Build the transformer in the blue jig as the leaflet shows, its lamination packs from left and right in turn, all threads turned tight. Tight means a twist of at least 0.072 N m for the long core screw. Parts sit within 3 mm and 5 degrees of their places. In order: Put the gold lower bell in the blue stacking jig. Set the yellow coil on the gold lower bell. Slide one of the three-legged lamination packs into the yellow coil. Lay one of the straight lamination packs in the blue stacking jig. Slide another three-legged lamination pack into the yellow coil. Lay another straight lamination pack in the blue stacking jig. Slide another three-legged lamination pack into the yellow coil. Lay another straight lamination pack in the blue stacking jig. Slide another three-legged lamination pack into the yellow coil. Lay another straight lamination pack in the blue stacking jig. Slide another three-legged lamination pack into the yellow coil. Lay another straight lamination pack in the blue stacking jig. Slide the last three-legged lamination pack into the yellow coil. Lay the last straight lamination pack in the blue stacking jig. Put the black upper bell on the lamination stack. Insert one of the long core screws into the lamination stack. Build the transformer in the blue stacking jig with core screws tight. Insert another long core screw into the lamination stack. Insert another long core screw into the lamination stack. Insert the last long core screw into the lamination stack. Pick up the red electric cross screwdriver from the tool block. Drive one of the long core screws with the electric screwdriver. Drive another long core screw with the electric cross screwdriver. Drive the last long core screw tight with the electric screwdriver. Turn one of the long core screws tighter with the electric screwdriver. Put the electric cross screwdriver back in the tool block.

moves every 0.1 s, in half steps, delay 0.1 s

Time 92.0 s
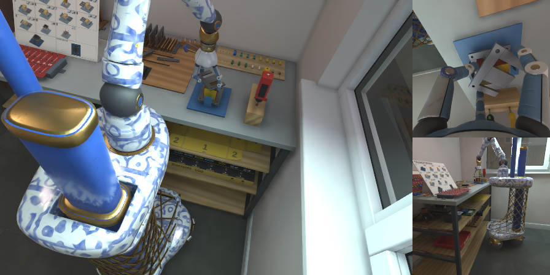C551 R510663454499600499575501566087t500486647i562532649m437533648e465547415

R528496488500424500500
R529498490500426500500
R529498490500426500500
R528498488500426500500
R528498488500426500500
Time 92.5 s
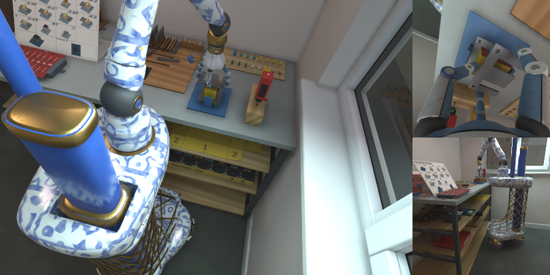C551 R518663451499600498517502599087t500486647i562532649m437533648e472547412

R532496491499426498500
R537494495498426497500
R540494500496428493500
R545494504492426491500
R547494505491426489500
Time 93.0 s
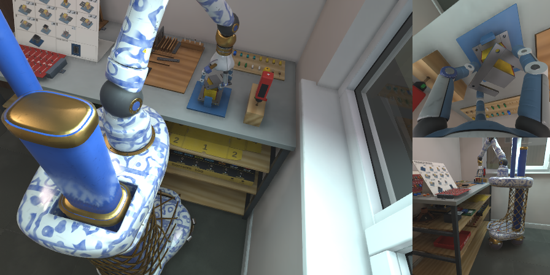C551 R527663450503600496459505591087t500486647i562532649m437533648e476548411

R548492507491426489500
R548492507491426489500
R545492506492428491500
R542492506493436490500
R535496503494444492500
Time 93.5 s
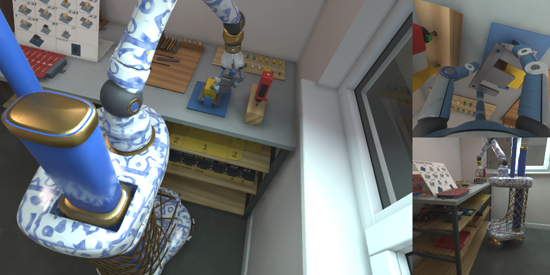C551 R540661452517598494410518540087t500486647i562532649m437533648e482550412

R524508501497462495500
R516522502498476497500
R507542500
R500556500
R497554499
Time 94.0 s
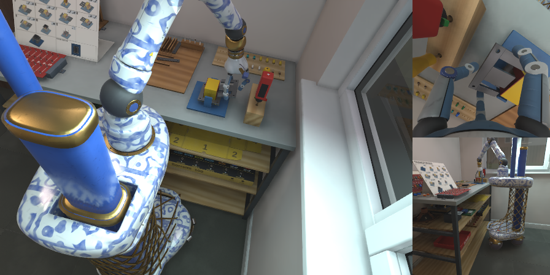C551 R544668452521598495405521521087t500486647i562533649m437533648e485553413

R499538498
R499518498
R500504500
hold
hold
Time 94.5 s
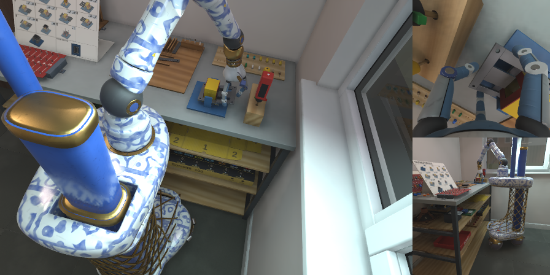C551 R544675452521598495405521522087t500486647i562533649m437533648e488556417

hold
hold
hold
R499496498
hold
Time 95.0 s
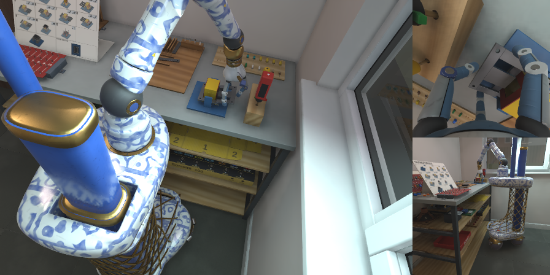C551 R544675452521598495405521522087t500486647i562533649m437533648e488556417

hold
hold
R499500506498496501500
R499504510497496502500
R498502508
R499500503
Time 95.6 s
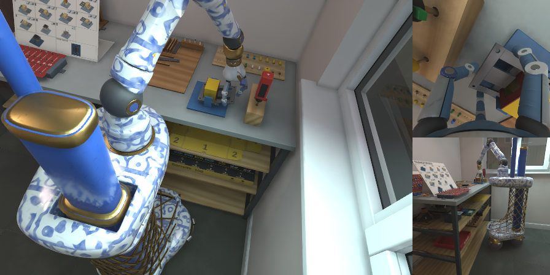C551 R544675453520598494404521520087t500486647i562533649m437533648e488557418

hold
hold
R496504501501498512500
R494510502503498522500
R496514501506500527500e539518486
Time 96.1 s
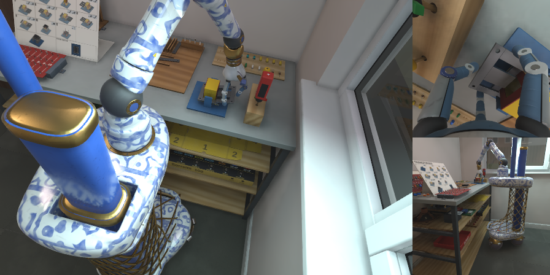C551 R543676453515599494403516519087t500486647i562533649m437533648e492559416

R498512501505500523500e536518488
R498504501504500514500
hold
hold
hold
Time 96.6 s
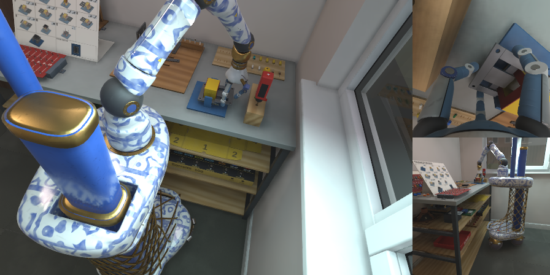C551 R543678454503600498402503520087t500486647i562533649m437533648e497561415

R494500499499500503500
R490500499499502503500
R489500502
R493498504
R493498504
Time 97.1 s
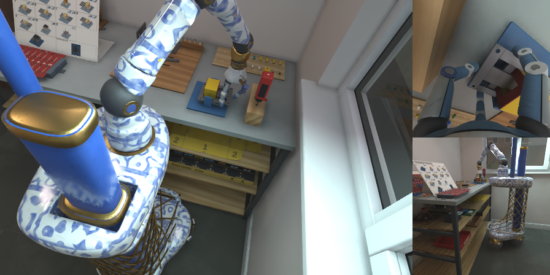C551 R541679454502600497402502520087t500486647i562533649m437533648e496561415

R489498502
R484498501501502502500
R478498500501506502500
R478498500500506500500
R479498502500506500500
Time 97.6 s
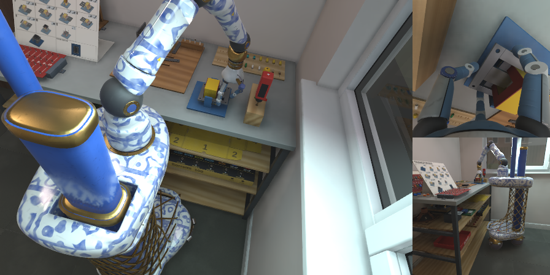C551 R537679454501600498403502523087t500486647i562532649m437533648e494560415

R486498500
hold
hold
hold
Ri504502500m496502500
